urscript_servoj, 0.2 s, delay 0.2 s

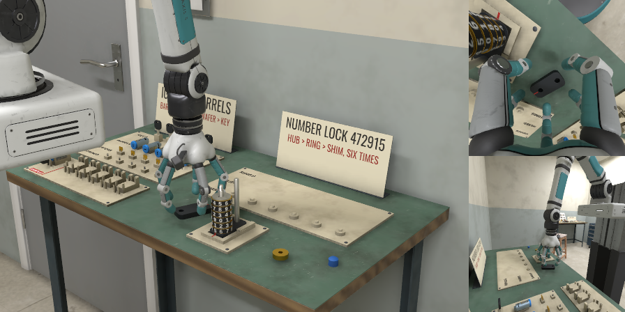R joints -18 49 118 1 13 -62, 460 132 36, 0 0 -100, 18 98 0, 87, tips 0 -52 147, 49 -16 147, 30 41 147, -31 42 147, -49 -16 146. Torso joints 869. Base. Camera -225 -894 593, 58 74 -35, 78 -62 -1
servoj([-0.3151, 0.8508, 2.0645, 0.0173, 0.2253, -1.0871])
rq_move(115)
set_thumb([0.000, -0.052, 0.147])
set_index([0.049, -0.016, 0.147])
set_middle([0.030, 0.041, 0.147])
set_ring([-0.031, 0.042, 0.147])
set_little([-0.049, -0.016, 0.146])
set_torso([0.869])
set_base([0.000, 0.000, 0.0000])

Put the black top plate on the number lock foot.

servoj([-0.3173, 0.8648, 2.0571, -0.0097, 0.2171, -1.0656])
set_thumb([0.000, -0.051, 0.147])
set_index([0.049, -0.016, 0.146])
set_middle([0.030, 0.042, 0.147])
set_ring([-0.031, 0.042, 0.146])
set_base([0.000, 0.000, -0.0001])
